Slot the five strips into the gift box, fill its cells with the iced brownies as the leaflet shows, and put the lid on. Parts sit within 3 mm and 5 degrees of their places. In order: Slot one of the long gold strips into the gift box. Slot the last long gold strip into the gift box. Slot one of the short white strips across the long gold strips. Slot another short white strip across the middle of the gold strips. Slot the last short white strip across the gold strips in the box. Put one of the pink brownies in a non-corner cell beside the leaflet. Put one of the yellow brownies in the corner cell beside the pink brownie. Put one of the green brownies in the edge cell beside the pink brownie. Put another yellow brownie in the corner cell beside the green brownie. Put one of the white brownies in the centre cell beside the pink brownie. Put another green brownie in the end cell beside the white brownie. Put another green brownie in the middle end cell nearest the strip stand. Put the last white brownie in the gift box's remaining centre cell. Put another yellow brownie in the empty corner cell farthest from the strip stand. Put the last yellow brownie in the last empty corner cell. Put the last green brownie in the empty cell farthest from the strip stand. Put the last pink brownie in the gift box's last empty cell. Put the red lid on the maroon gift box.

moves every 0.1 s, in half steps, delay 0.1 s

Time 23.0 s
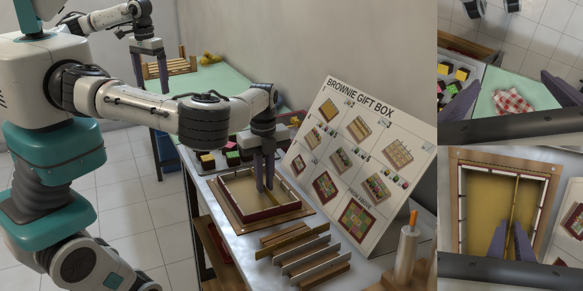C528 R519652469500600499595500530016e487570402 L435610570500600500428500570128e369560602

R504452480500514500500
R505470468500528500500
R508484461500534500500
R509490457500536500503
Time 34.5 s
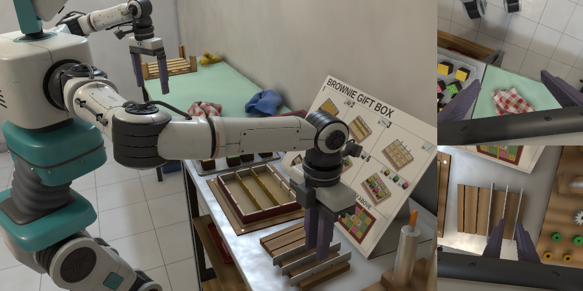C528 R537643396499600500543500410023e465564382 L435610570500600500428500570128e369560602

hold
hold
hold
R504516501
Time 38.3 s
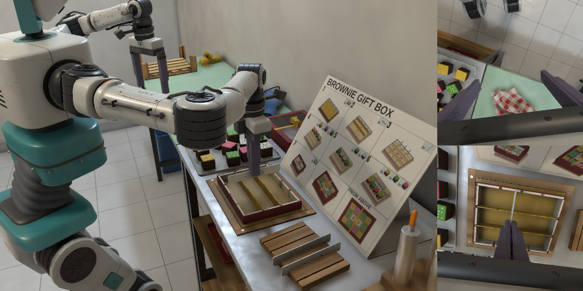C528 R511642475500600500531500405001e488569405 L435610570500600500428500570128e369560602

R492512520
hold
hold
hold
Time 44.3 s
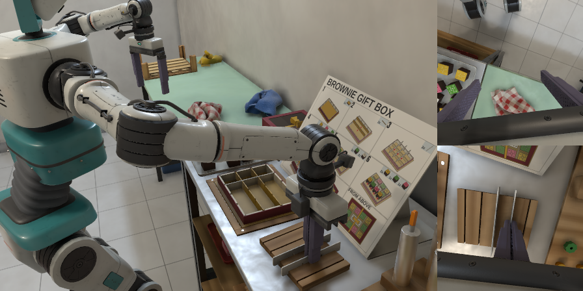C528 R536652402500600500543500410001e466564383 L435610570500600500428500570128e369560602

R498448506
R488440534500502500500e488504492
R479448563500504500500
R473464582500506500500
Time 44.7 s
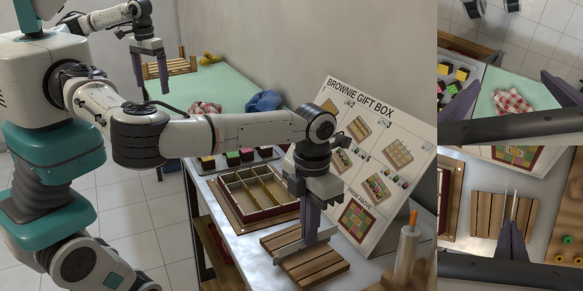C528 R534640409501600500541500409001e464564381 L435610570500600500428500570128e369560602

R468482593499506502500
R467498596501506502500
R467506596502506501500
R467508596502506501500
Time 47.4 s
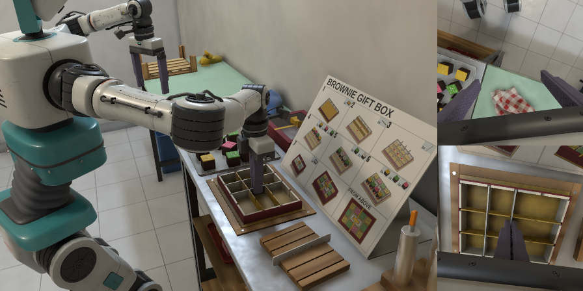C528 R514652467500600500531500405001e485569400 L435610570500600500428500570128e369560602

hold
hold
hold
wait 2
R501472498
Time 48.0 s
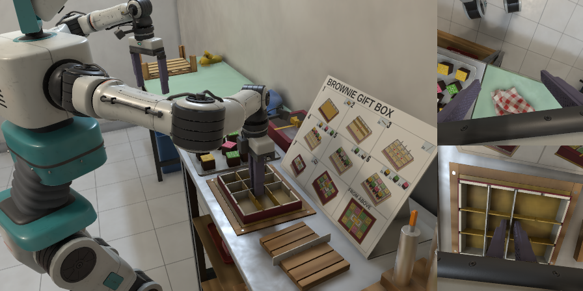C528 R514653467500600500531500405016e485569400 L435610570500600500428500570128e369560602

R503448490
R513448458500498500500
R523462425500494500504
R528478408500494500500e454488451
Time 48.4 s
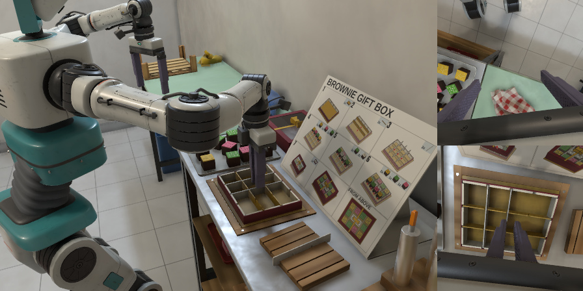C528 R516643461500600500532500405016e479566393 L435610570500600500428500570128e369560602

R530490402499494502507e455496455
R530498400499492502500
R530502400500492500500
R528502400498494499500
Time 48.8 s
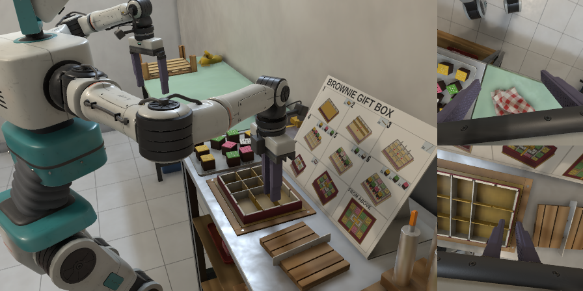C528 R522641439499600501537501407023e469564385 L435610570500600500428500570128e369560602

R528500400498494499500
R529502404498494499500e472500481
R527508412498494499500
R521514431
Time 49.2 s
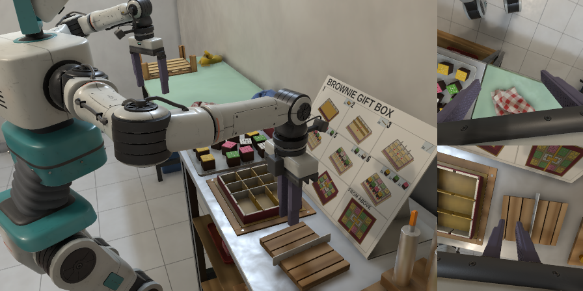C528 R528641420500600500541500409023e464564381 L435610570500600500428500570128e369560602

R514516454
R507510477
R502502494501498498500
hold
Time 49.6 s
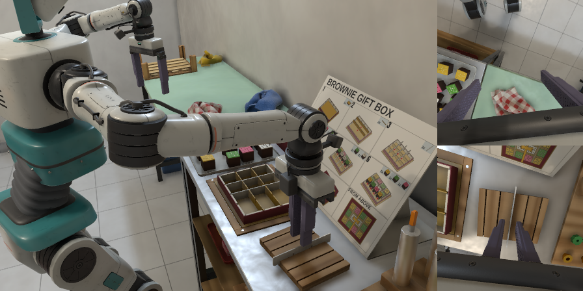C528 R531644408500600500543500410023e463563381 L435610570500600500428500570128e369560602

hold
R507518504
R513534506
R509536505
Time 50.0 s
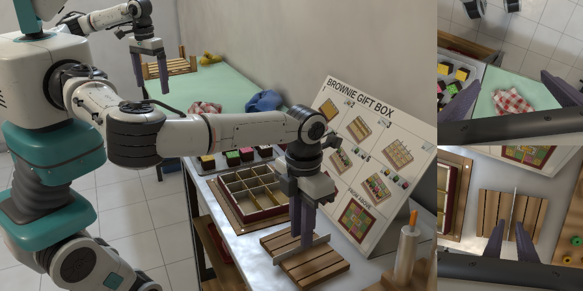C528 R532647409500600500543500410023e465564382 L435610570500600500428500570128e369560602

R503530503
R500518500
hold
hold
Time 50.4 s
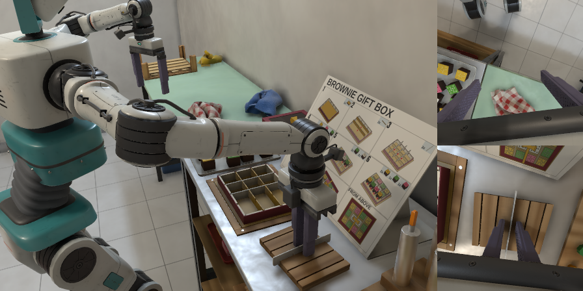C528 R533652409500600500543500410023e466564383 L435610570500600500428500570128e369560602

R500498500500500500477
hold
hold
hold
hold
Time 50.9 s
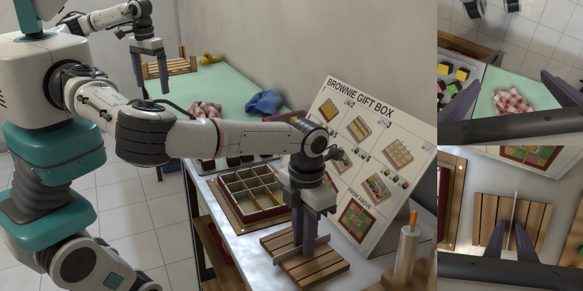C528 R533652409500600500543500410011e466564383 L435610570500600500428500570128e369560602

hold
hold
hold
R500472500
R498446506
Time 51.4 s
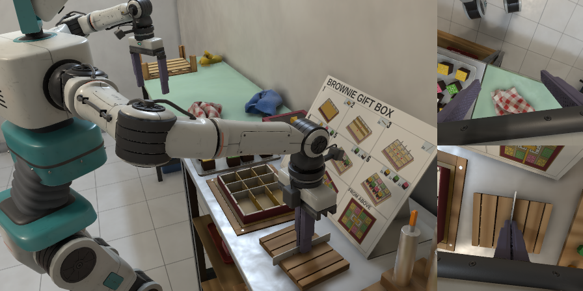C528 R533649410500600500543500410001e466564382 L435610570500600500428500570128e369560602

R487444536500504500500e497504497
R477456568499508502500e502508501
R471472589500508500500
R466486598500508500500
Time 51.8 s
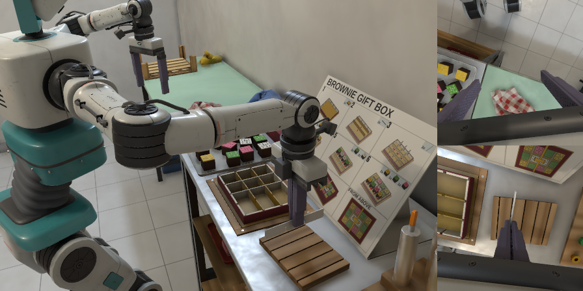C528 R530640420500600500540500408001e465564382 L435610570500600500428500570128e369560602

R466496600499508502500
R466502598499508502500
R467510596502508501500
R469518589502508501500
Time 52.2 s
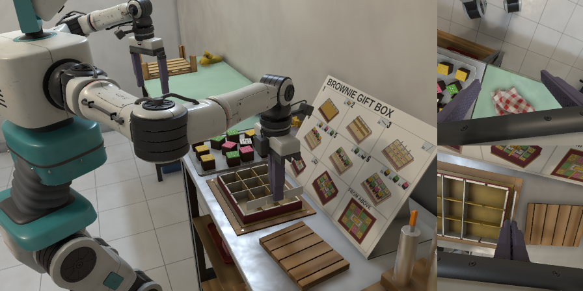C528 R521640445501600500533500406001e473565388 L435610570500600500428500570128e369560602

R477522568
R486520546502502501500
R491512522
R496504505
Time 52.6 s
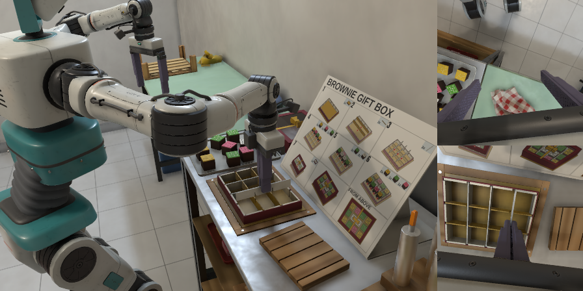C528 R517644456500600500531500405001e478566392 L435610570500600500428500570128e369560602

hold
hold
hold
R500512500
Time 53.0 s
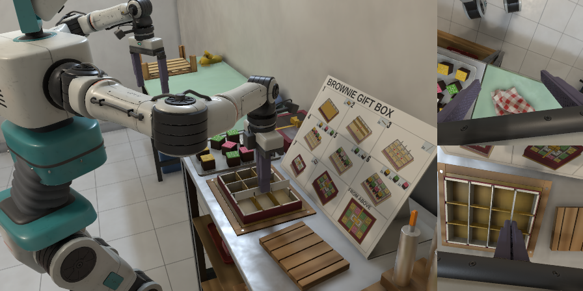C528 R517644456500600500531500405001e478566392 L435610570500600500428500570128e369560602

R501522498
R501524498
R500524500
R500532500
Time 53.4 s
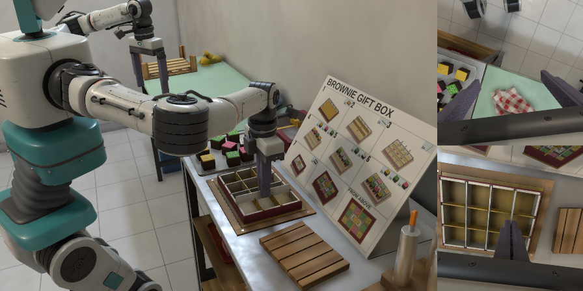C528 R517647456500600500531500405002e479566393 L435610570500600500428500570128e369560602

R500534500
R500528500
hold
hold
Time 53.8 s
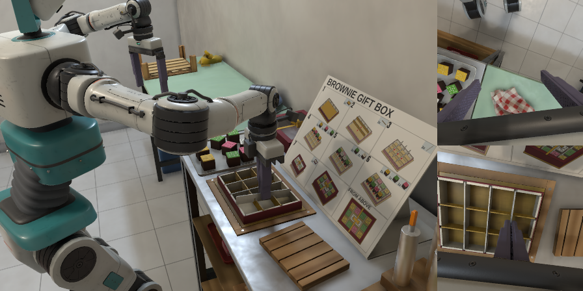C528 R518649456500600500531500405001e479566393 L435610570501600500428500570128e369560602

hold
R500512500
R500496500501500498500
R500486500502500492500
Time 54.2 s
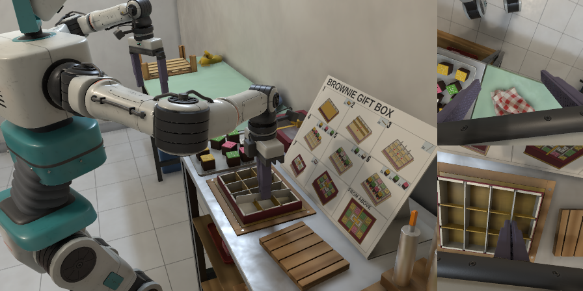C528 R518649456500600500531500405001e479566393 L435611570500600500428500570128e369560602

R502478501504500487500
R502476501505500485500
R501482502506500487500
hold
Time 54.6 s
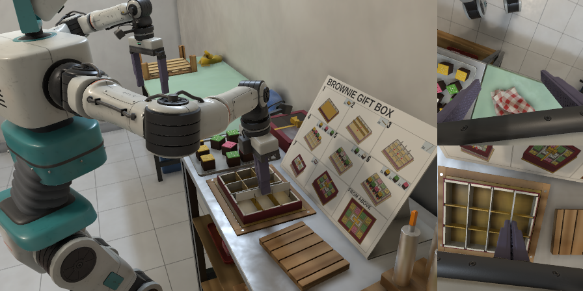C528 R518644456511599504531500405001e474565389 L435610570500600500428500570128e369560602

R500498500
hold
hold
R500510500
R500522500498502499500
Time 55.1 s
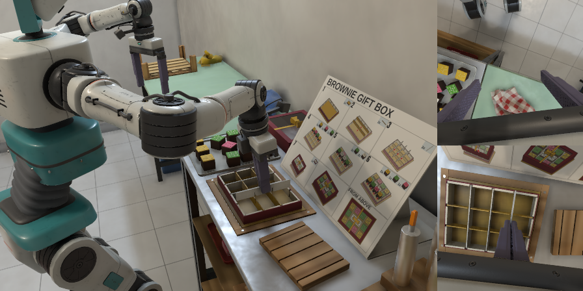C528 R518645456512599504531501405001e474565389 L435610570500600500428500570128e369560602

R501526498
R500526500500500500500
R500526500
R500526500
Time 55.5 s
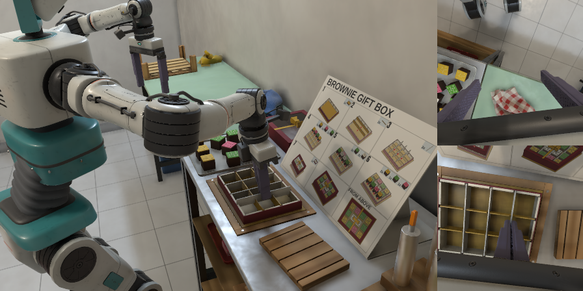C528 R518651456512599504530500405001e475565390 L435610570500600500428500570128e369560602

R500516500
hold
hold
R500502500500500500515
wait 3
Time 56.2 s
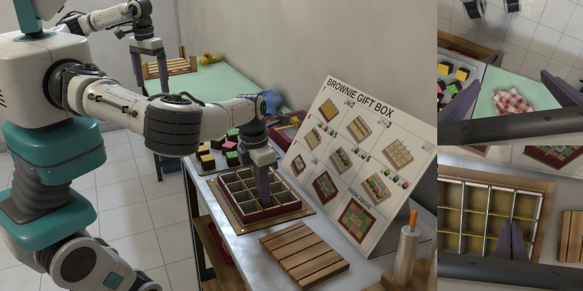C528 R518653456512599504530500405001e476565390 L435610570500600500428500570128e369560602

hold
hold
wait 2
R500474500e493506494 L479496508e476490510
R498448506500502500503 L454492515e449476518
